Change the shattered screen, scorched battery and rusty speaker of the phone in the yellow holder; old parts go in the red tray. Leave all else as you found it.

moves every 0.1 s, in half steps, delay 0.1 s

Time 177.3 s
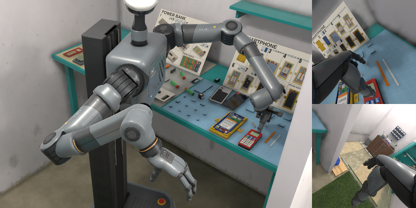C535 R513690429500600500594500467096t517487622i529606623m506607625r482607621e421691469 L628738562500600502448502415057t517503624i528404625m506456575r487459566e582650615

L551528477
L519536492
L502526501
hold
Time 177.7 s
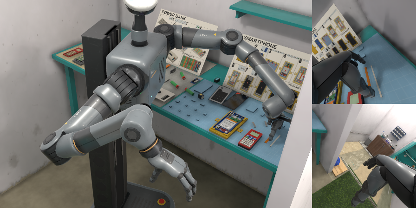C535 R513690429500600500594500467096t517487622i529606623m506607625r482607621e421691469 L638744558500600502447501415057t517503624i528404625m506456575r487459566e581657606

hold
hold
hold
hold
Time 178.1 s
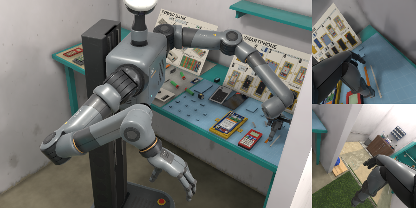C535 R513690429500600500595500467096t517487622i529606623m506607625r482607621e421691469 L638744558501600501447501415057t517503624i528404625m506456575r487459566e581658606

hold
L498508487
L501518475
L498520480499502502500
L497516493
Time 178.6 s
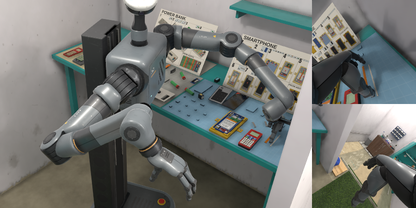C535 R513690429500600500595500467096t517487622i529606623m506607625r482607621e421691469 L638746555500600501447501415057t517503624i528404625m506456575r487459566e581660603

L496514502
L495512504
L496508502
L496508500
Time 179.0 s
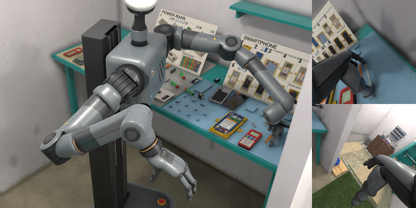C535 R513690429500600500595500467096t517487622i529606623m506607625r482607621e421691469 L639749554500600501446501416057t517503623i528404625m506456575r487459566e580662601

hold
L496506502
Li500501500
hold
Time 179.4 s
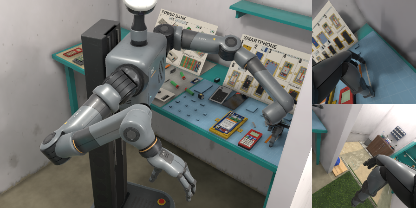C535 R513690429500600500595500467096t517487622i529606623m506607625r482607621e421691469 L638749554500600501446501416057t517503623i528404625m506456575r487459566e580662601

hold
Lt500496500i500503500
Lt500494501i499506501
Lt501482501i499517501m500500497r500500498
Lt501470500i498529499r500500497
Lt502468499i498530498m500500497
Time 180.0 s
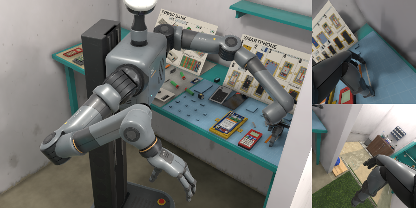C535 R513690429500600500594500467096t517487622i529606623m506607625r482607621e421691469 L639749554500600501446501416052t517500624i528408625m506456574r487459566e580662601

L495508501500500500500t502472499i498527498m500500497r500500497
Lt502474499i498525498m500500497r500500497
L495506501m500500497
Lt503475500i498524499m500500497r500500497
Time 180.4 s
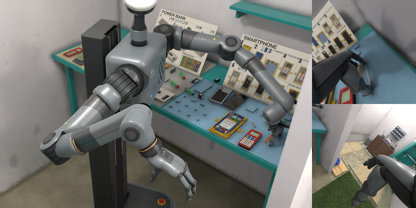C535 R513690429500600500595500467096t517487622i529606623m506607625r482607621e421691469 L639749554501600500447501415050t515499624i528409626m506456570r487459562e580662601

L495504501t503476500i498523499m500500497
L495502501t503477500i499522499m500500497r500499497
L496500502m500500497
L496498502t503478500r500499498
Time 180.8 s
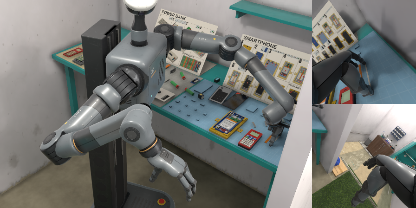C535 R513690429500600500595500467096t517487622i529606623m506607625r482607621e421691469 L639749554500600500447500415050t515499624i528409625m506456566r487459559e580662601

L495492501
L495488501i499521500m500499499r500499499
L496482502
L496480502
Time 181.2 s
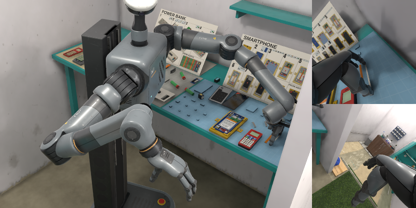C535 R513690429500600500595500467096t517487622i529606623m506607625r482607621e421691469 L638748554500600501446500416050t515499624i528409625m506456564r487458557e581661602

L496486502t503476500i498523499
Lt503473499i498526498
Lt503472499i498527498
hold
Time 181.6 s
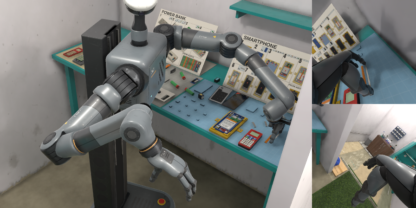C535 R513690429500600500595500467096t517487622i529606623m506607625r482607621e421691469 L638745554500600501446500416050t514499624i528409626m506455564r486457556e581659603

Li498527498
hold
hold
L492482505
L483464509
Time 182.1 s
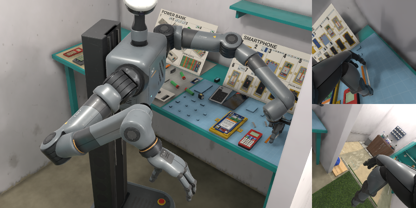C535 R513690429500600500595500467096t517487622i529606623m506607625r482607621e421691469 L638745554500600501446501416050t514498624i528409626m506455564r486457556e581659603

L454468522501498498500
L424486538
L404496547500498500500
L396500552500498500500e501476545
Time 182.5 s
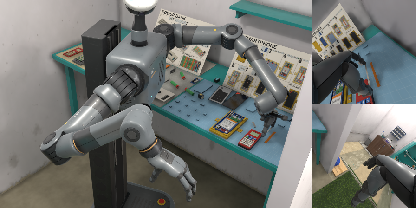C535 R513690429500600500594500467096t517487622i529606623m506607625r482607621e421691469 L627739559501600501447501415050t514498624i528409626m506455564r486457556e582652610

L395502551500496500500
L394502548
L402502546502498501500
L414504542502498501500
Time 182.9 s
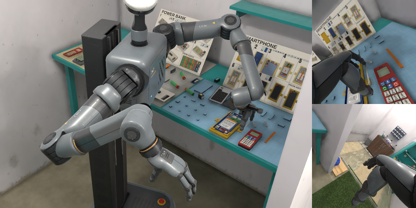C535 R513690429500600500595500467096t517487622i529606623m506607625r482607621e421691469 L605739569502600500448501414050t513498624i528409626m506455564r486457556e581646622

L440514530
L465524516502498501500
L485520505
hold
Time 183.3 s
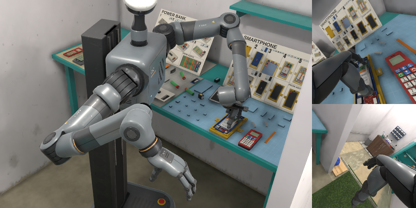C535 R513690429500600500595500467096t517487622i529606623m506607625r482607621e421691469 L594742575502600500449501414050t513498624i528409626m506455564r486457556e581646626

L497502501
hold
hold
hold
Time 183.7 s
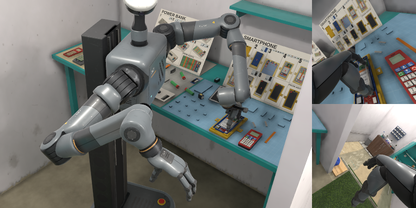C535 R513690429500600500595500467096t517487622i529606623m506607625r482607621e421691469 L594742575502600501449502414050t513498624i528409626m506455564r486457556e581647625

hold
L497504501499500502500
L497506501501500503500
L497508501
L497508501
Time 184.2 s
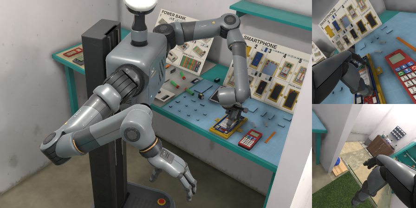C535 R513690429500600500595500467096t517487622i529606623m506607625r482607621e421691469 L594743575501600501449501414050t513498624i528409626m506455564r486457556e581647626

L497506501
L497504501
L497504501
L497504501
